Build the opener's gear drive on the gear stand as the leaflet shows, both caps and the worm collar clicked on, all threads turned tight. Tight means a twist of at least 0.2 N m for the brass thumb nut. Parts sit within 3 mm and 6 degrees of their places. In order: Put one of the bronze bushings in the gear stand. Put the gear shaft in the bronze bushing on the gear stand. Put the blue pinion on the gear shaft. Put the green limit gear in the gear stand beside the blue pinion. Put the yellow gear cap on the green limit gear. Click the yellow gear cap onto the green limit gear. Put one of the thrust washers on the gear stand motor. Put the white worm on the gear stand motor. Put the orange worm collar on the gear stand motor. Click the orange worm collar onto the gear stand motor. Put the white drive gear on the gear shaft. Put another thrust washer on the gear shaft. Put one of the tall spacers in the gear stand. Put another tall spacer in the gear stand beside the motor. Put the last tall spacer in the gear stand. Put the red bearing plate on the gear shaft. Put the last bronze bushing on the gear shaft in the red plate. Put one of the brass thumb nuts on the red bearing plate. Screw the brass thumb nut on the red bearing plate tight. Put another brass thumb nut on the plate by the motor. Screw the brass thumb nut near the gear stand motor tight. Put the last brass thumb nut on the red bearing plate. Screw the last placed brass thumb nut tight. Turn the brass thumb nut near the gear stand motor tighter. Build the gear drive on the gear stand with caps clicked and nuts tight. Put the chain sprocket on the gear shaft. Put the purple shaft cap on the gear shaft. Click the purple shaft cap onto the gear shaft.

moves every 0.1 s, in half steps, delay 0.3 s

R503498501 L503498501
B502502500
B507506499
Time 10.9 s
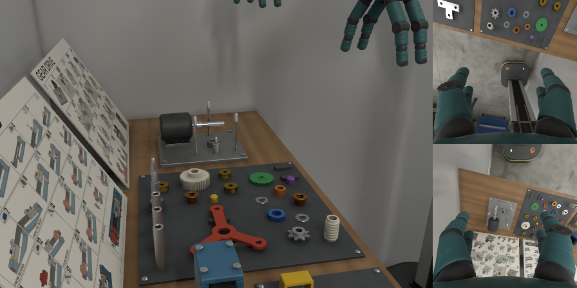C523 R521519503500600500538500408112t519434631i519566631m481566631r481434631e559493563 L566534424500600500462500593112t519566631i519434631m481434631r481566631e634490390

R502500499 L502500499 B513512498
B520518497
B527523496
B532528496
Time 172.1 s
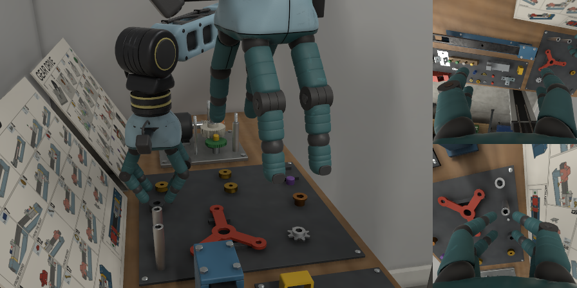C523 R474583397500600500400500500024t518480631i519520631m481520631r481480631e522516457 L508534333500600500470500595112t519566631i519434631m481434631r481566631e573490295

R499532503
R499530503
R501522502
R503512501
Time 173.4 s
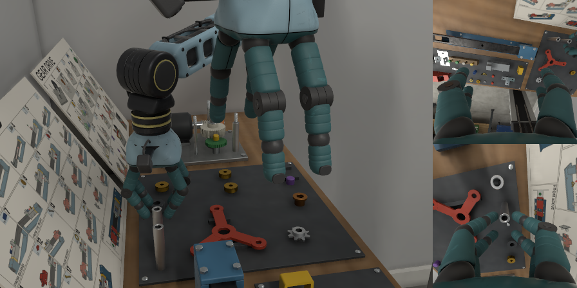C523 R474591398500600500400500500018t518484631i519518632m481519631r481481631e523517454 L508534333500600500470500595112t519566631i519434631m481434631r481566631e573490295

Ri500496500
Rt500500499i500495499
Rt501500499i500495499
hold
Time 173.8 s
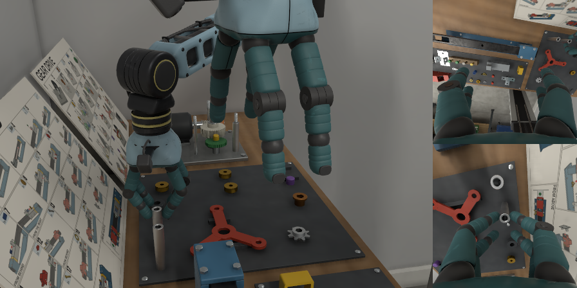C523 R474591398500600500400500500014t518485632i519515632m481518631r481482631e523517454 L508534333500600500470500595112t519566631i519434631m481434631r481566631e573490295

Rt501502499
Rt500504499
Rt499505499
hold
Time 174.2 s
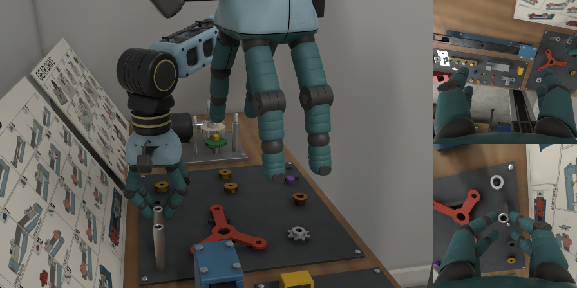C523 R474591398500600500400500500013t519483631i519513632m481518631r481482631e523517454 L508534333500600500470500595112t519566631i519434631m481434631r481566631e573490295

R502488503
R502468503
R502450518
R503440544
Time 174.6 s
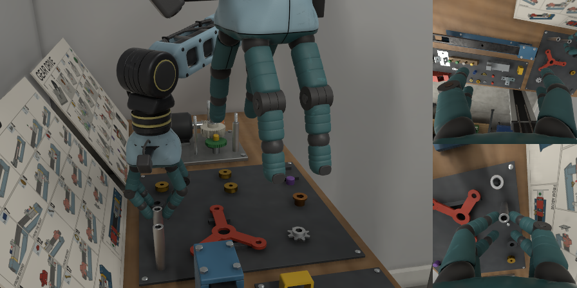C523 R474591398500600500400500500012t518485631i519514632m481518631r481482631e523517454 L508534333500600500470500595112t519566631i519434631m481434631r481566631e573490295

R501440577500502500500
R499444602e497486599
R499448619e502480607
R500450625501502497500
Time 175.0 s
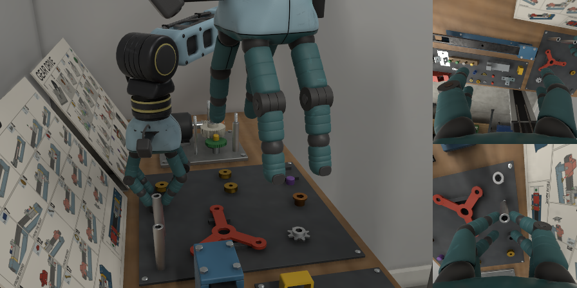C523 R474583402499600500400499501012t518485631i519514632m481518631r481482631e522516463 L508534333500600500470500595112t519566631i519434631m481434631r481566631e573490294

R501454627501504497500
R501456627
R503458629
R504460630502502499500
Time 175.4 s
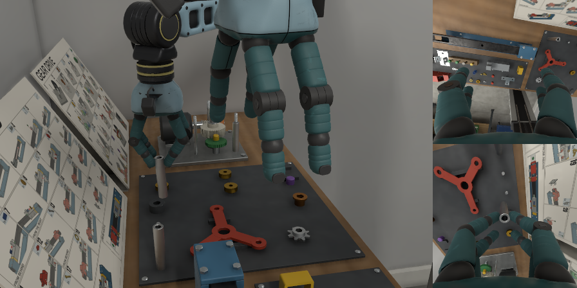C523 R474575421499600500400499502012t518485631i519514632m481518631r481482631e524513482 L508534334500600500470500595112t519566631i519434631m481434631r481566631e573490295

R509464631502504499500
R512466632
R518470633
R519474632502502499500
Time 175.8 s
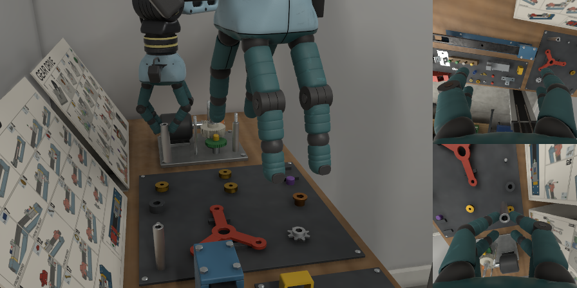C523 R474568442499600500400499503012t518485631i519514632m481518631r481482631e529507498 L508534333500600500470500595112t519566631i519434631m481434631r481566631e573490295

R524478631502504499500
R528480631
R532484630500504500500
R536488628
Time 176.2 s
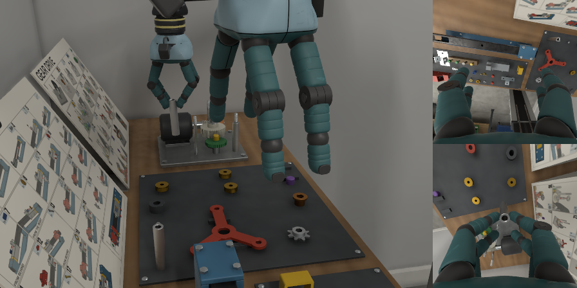C523 R477563464499600500400499505012t518485631i519514632m481518631r481482631e538498513 L508534334500600500470500595112t519566631i519434631m481434631r481566631e573490295

R537492627
R540494627502502499500
R539494626502504499500
R540494623
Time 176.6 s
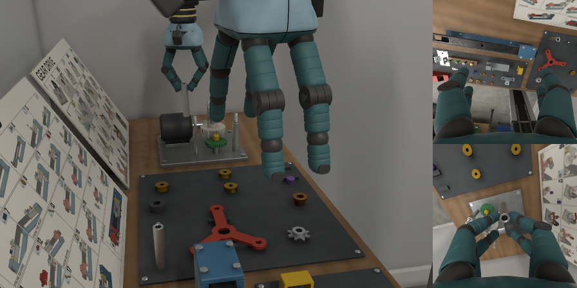C523 R482561486499600500400499507012t518485631i519514632m481518631r481482631e548482523 L508534334500600500470500595112t519566631i519434631m481434631r481566631e573490295

R536496613e532444508
R534498600500502500500e525462505
R525504577e517480503
R520512551e504488499
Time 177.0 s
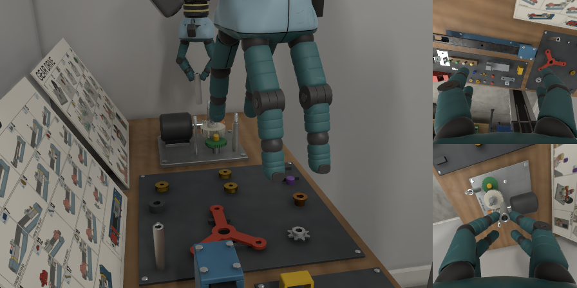C523 R488561507500600500400500508012t518485631i519514632m481518631r481482631e554467525 L508534334500600500470500595112t519566631i519434631m481434631r481566631e573490295

R512512528e500500500
R508508512
hold
hold
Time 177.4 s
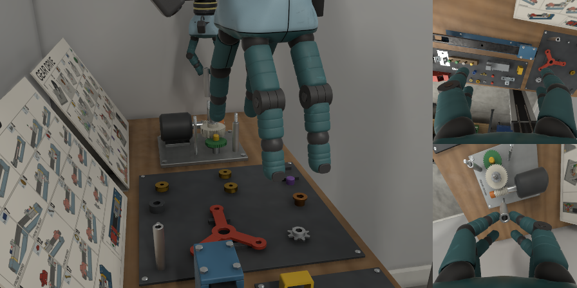C523 R492562519500600500400500509012t518485631i519514632m481518631r481482631e556464525 L508534334500600500470500595112t519566631i519434631m481434631r481566631e573490295

hold
hold
hold
R502498496
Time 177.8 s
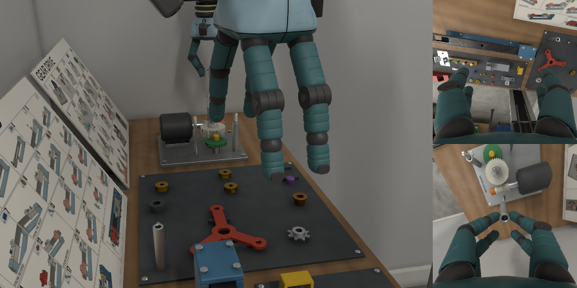C523 R493563520500600500400500509012t518485631i519514632m481518631r481482631e556465525 L508534334500600500470500595112t519566631i519434631m481434631r481566631e573490295

hold
hold
hold
hold
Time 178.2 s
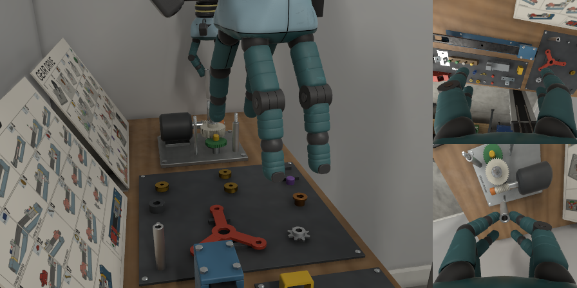C523 R493563520500600500400500509012t518485631i519514632m481518631r481482631e556465525 L508534334500600500470500595112t519566631i519434631m481434631r481566631e573490295

R503502498501500504500
R503508498500500507500
R503516498502500506500
R504522499
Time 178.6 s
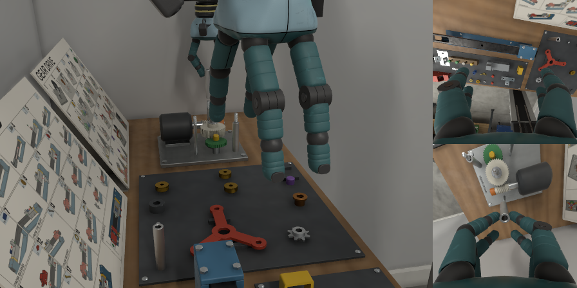C523 R493563520500600500400500509012t518485631i519514632m481518631r481482631e556465525 L508534334500600500470500595112t519566631i519434631m481434631r481566631e573490295

R503536498
R502550499
R502570499
R503584498
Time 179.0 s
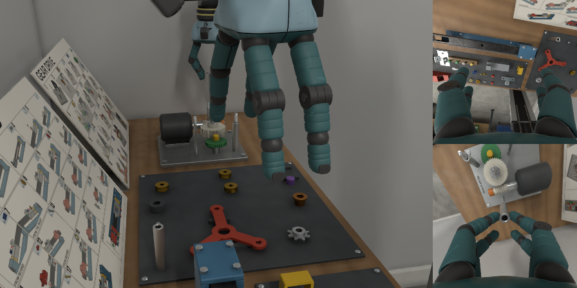C523 R493566520497600501400497509012t518485631i519514632m481518631r481482631e556466525 L508534334500600500470500595112t519566631i519434631m481434631r481566631e573490295

R503586498
R503580498
R503562498
R503544498
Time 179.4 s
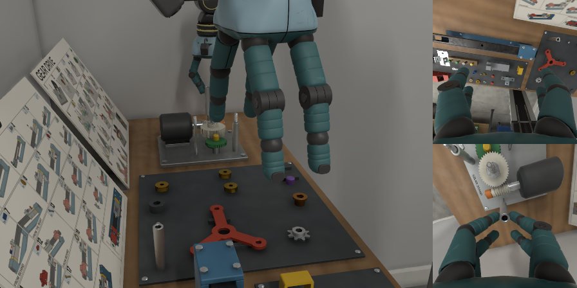C523 R492578520497600500400497509012t518485631i519514632m481518631r481482631e552475525 L508534334500600500470500595112t519566631i519434631m481434631r481566631e573490295

R503524498
hold
hold
hold
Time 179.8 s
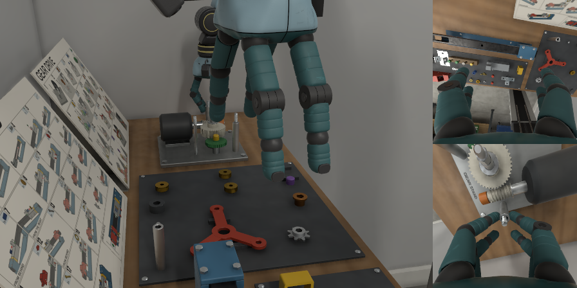C523 R493589520497600500400497509012t518485631i519514632m481518631r481482631e551482524 L508534334500600500470500595112t519566631i519434631m481434631r481566631e573490295

Rt500499500i500497499
Rt500499500i500499500
Ri500501500m500501500r500499500
Rt500498500i500504500m500504500r500496500
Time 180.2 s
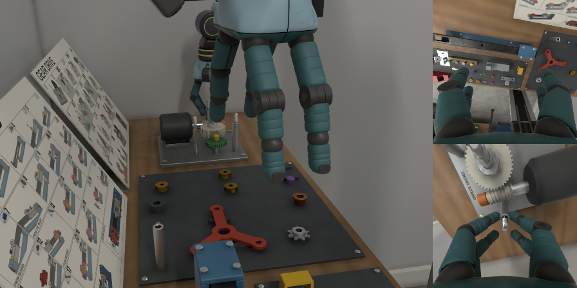C523 R493590520497600501400497509013t518485631i519514632m481518631r481482631e551482524 L508534334500600500470500595112t519566631i519434631m481434631r481566631e573490295

Rt500497500i500505500m500503500r500497500
Rm500502500r500499500
Rt500498500i500506499r500501500
Ri500503499m500499500
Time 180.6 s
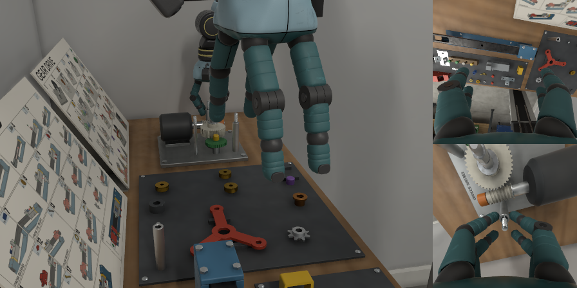C523 R493590520497600501400497509018t518483631i519517633m481520631r481479631e551482524 L508534334500600500470500595112t519566631i519434631m481434631r481566631e573490295

R502486499t500499500
R504464499501496502500i500500499
R504436495501490502500
R505412489500482500500
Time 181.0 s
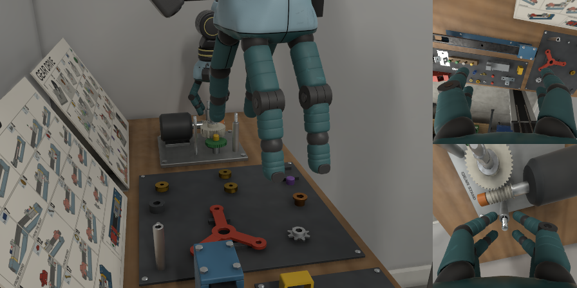C523 R493589520497600501400497509024t518481631i519521632m481520631r481480631e551482524 L508534334500600500470500595112t519566631i519434631m481434631r481566631e573490295

R503408462500474500500
R502422424499468498500
R498446390499462498500
R495470371499460498500
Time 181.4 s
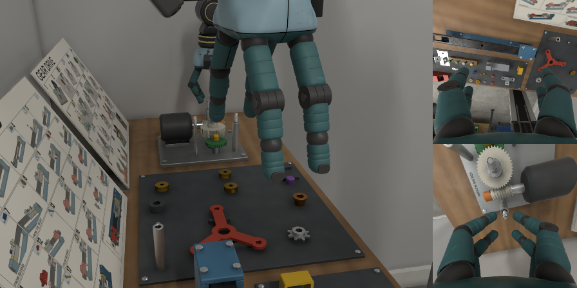C523 R493577518496600501400496500024t518480631i519520631m481520631r481480631e553472525 L508534334500600500470500595112t519566631i519434631m481434631r481566631e573490295

R494486362499458498500
R494498359499456498500
R496504358500454500500
R493508357500452500500
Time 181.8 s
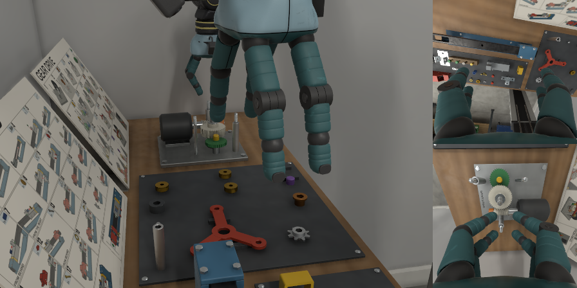C523 R492571498497600500402497478024t518480631i519520631m481520631r481480631e552474525 L508534334500600500470500595112t519566631i519434631m481434631r481566631e573490295

R494510359500452500500
R493510357500452500500
R494512359500452500500
R495512361500452500500
